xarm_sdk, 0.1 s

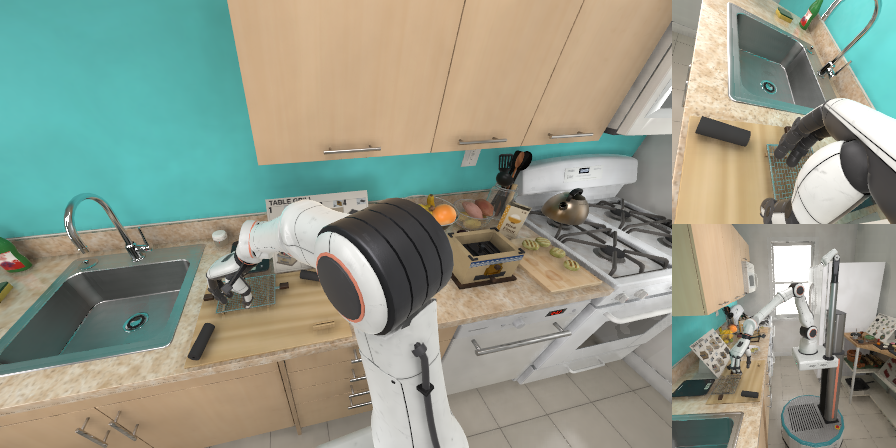R 574 285 133, -1 -3 -100, 63 78 -3, 56, tips 21 28 177, 33 105 178, 9 105 178, -14 57 94, -30 56 85. Base. Camera 26 132 760, 78 -23 -58, -29 -96 0
arm.set_servo_cartesian([573.9, 285.3, 133.5, -178.6, 0.6, 141.1])
arm.set_gripper_position(348)
arm.move_thumb(21.5, 27.8, 176.5)
arm.move_index(33.5, 104.8, 178.4)
arm.move_middle(8.8, 105.0, 177.9)
arm.move_ring(-13.8, 57.0, 94.0)
arm.move_little(-30.5, 55.6, 84.8)
base.move(0.0, 0.0, 0.0)

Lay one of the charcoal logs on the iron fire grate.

arm.set_servo_cartesian([574.7, 339.2, 118.4, -179.8, -0.4, 149.6])
arm.move_thumb(21.6, 27.5, 176.6)
arm.move_index(33.7, 104.4, 177.9)
arm.move_middle(8.8, 105.2, 177.9)
arm.move_ring(-13.8, 57.0, 94.1)
arm.move_little(-30.2, 55.6, 84.9)
base.move(0.1, 0.1, 0.0)
